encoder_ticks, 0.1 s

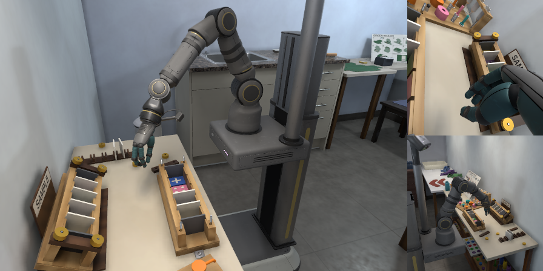R joints 6 19 27 115 40 16 -66, 473 203 117, 3 3 -100, 69 73 4, 13, tips 13 27 105, 20 52 106, 5 53 106. Torso joints 507. Base. Camera 505 902 540, -26 -86 -44, -96 29 1
2120,2269,2352,3361,2498,2225,1301,13,13,27,105,20,52,106,5,53,106,507,0,0,2048

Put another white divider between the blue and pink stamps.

2159,2260,2297,3368,2505,2208,1342,13,13,27,105,20,52,106,5,53,106,507,0,0,2048
